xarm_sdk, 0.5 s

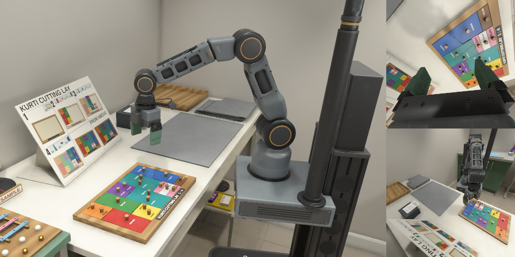R 499 96 165, 0 0 -100, -77 64 0, 94. Base. Camera 255 1140 651, 7 -92 -39, -99 -10 5
arm.set_servo_cartesian([498.8, 96.2, 165.0, 179.8, 0.1, -129.6])
arm.set_gripper_position(847)
base.move(0.0, 0.0, 0.0)

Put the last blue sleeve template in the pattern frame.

arm.set_servo_cartesian([496.8, 98.1, 177.7, 179.7, 0.0, -129.6])
